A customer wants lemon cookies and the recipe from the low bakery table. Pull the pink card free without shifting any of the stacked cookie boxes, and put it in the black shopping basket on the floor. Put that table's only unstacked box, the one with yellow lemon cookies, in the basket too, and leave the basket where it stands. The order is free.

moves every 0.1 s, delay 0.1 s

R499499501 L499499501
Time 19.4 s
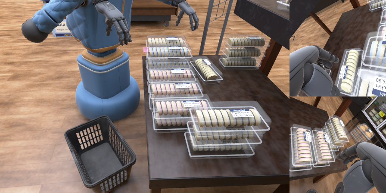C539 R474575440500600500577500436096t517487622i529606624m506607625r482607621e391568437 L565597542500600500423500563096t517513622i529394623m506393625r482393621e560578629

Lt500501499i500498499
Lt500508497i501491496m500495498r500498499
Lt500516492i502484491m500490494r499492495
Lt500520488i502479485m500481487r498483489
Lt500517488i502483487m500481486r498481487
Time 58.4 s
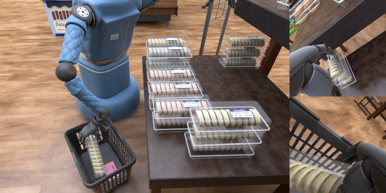C539 R421732426497600506409500458066t516505623i527588625m506588624r484588621e410615437 L596563508500600500401500487096t517532609i531375610m506374611r480374608e563536580

R494520514486500494500
R494522514484500493500
R495525511483500492500
R497527507483500492500
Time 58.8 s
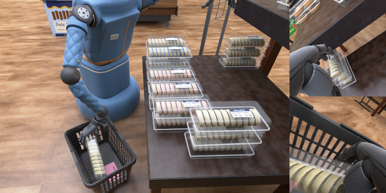C539 R419744431508598482409500458066t516505623i527588625m506588624r484588621e412627445 L596563508500600500401500487096t517532609i531375610m506374611r480374608e563536580

R499526503484500493500t503530497i500486500r500495500
R501524499486500494500
R501518497490500496500
R501512498493500497500
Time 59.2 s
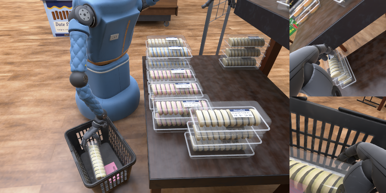C539 R419756431517591463409500458066t517505623i527588625m506588624r484588621e416640458 L597563508500600500401500487096t517532609i531375610m506374611r480374608e563536580

hold
R500499500
hold
hold
hold
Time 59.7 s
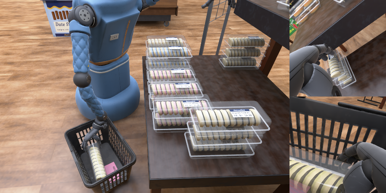C539 R420757430518590460409500458066t517505623i527588625m506588624r484588621e417642461 L596563508500600500401500487096t517532609i531375610m506374611r480374608e563536580

R500498500
R501498499 L500499502
hold
R501498500
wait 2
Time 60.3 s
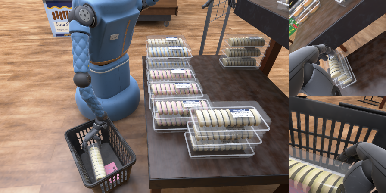C539 R420757430518590460409500458066t517505623i527588625m506588624r484588621e417642461 L597563508500600500401500487096t517532609i531375610m506374611r480374608e563537580

R499498500t502524498i500488499m500492499r500496500
Rt501509500i500496500m500497500r500498500
Rt500499500i500501500m500501500r500501500
Rt500499500i500501500m500501500
Rt500499500i500502500m500502500r500502500
Rt500499500i500502500m500502500r500503500
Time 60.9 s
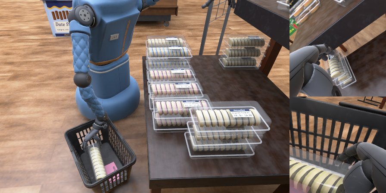C539 R420757430518590460409500458070t517503623i527590625m506590625r484589621e417642461 L597563508500600500401500487096t517532609i531375610m506374611r480374608e563537580

Rt500495500i500505500m500505500r500505500
Rt500490500i501511500m500510500r499510500
Rt500489499m500511500r499511500
Ri500505500
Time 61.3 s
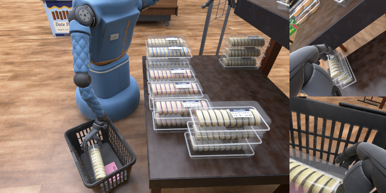C539 R420757430518590461409500458086t516495623i528599625m506597625r483597621e417642461 L597563508500600500401500487096t517532609i531375610m506374611r480374608e563537580

Rt501497500i500502500m500504500
hold
hold
hold
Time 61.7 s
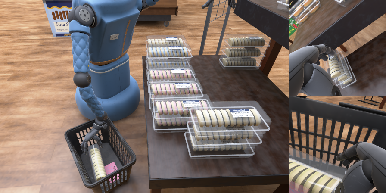C539 R420757430518590461409500458095t517490623i529602625m506603625r482603621e417642461 L597563508500600500401500487096t517532609i531375610m506374611r480374608e563537580

hold
R500490500
R500480500
R500469500e492478473
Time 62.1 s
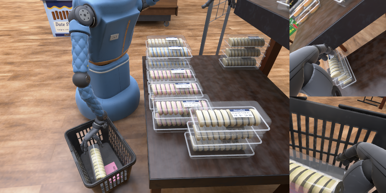C539 R420753430518590461409500458094t517491623i529601625m506603625r482603621e415639457 L597563508500600500401500487096t517532609i531375610m506374611r480374608e563537580

R500461501
R500455500
R500453500
R500452500
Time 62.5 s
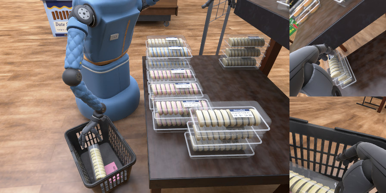C539 R420738430518590461409500458094t517491623i529601625m506603625r482603621e411629447 L597563508500600500401500487096t517532609i531375610m506374611r480374608e563536580

R500451500
R501452500
R501453500
R500458500e486474490
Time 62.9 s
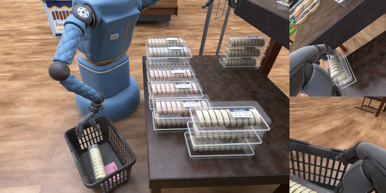C539 R420718430518590461409500458094t517491623i529601625m506603625r482603621e402615438 L597563508500600500401500487096t517532609i531375610m506374611r480374608e563536580

R500464499e489478492
R500472500
R500480500
R500488500
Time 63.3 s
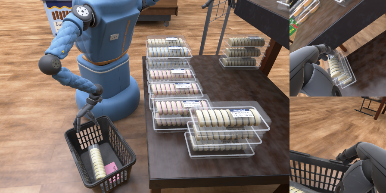C539 R420703430518590461409500458094t517491623i529601625m506603625r482603621e394604434 L597563508500600500401500487096t517532609i531375610m506374611r480374608e563537580

hold
R500498500
hold
hold
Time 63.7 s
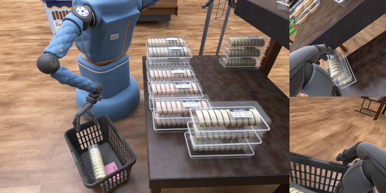C539 R420702430518590461409500458094t517491623i529601625m506603625r482603621e394603434 L597563508500600500401500487096t517532609i531375610m506374611r480374608e563537580

hold
hold
hold
hold
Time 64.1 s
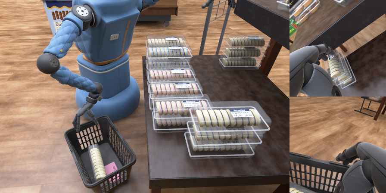C539 R420702430518590461409500458094t517491623i529601625m506603625r482603621e394603434 L597563508500600500401500487096t517532609i531375610m506374611r480374608e563537580

hold
hold
hold
hold
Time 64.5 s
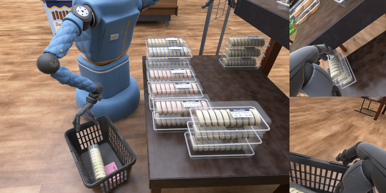C539 R420702430518590461409500458094t517491623i529601625m506603625r482603621e394603434 L597563508500600500401500487096t517532609i531375610m506374611r480374608e563537580

done
